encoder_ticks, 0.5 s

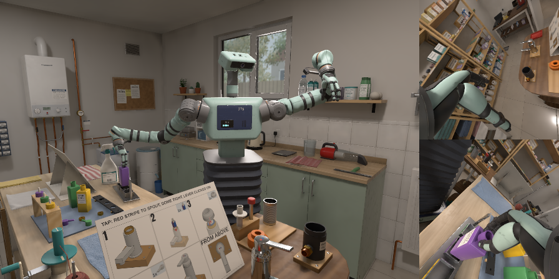R joints -43 31 79 77 138 -139 -44, -94 -627 181, 0 0 -100, 90 43 0, 17, tips 13 25 105, 18 55 105, 3 55 105. L joints -7 104 50 118 137 -109 72, 316 366 562, 0 0 -100, -100 0 0, 81, tips 13 10 103, 18 -89 104, 3 -90 105. Torso joints 454. Base. Camera 1360 -246 571, -98 9 -17, 9 100 -1
1558,2397,2948,2930,3619,463,1545,17,13,25,105,18,55,105,3,55,105,1968,3231,2620,3394,3611,813,2864,81,13,10,103,18,-89,104,3,-90,105,454,0,0,2048

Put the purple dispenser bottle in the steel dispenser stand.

1561,2398,2947,2929,3617,465,1546,2,14,36,102,17,47,103,3,51,104,1968,3231,2620,3393,3611,813,2864,81,13,10,103,18,-89,104,3,-90,105,454,0,0,2048
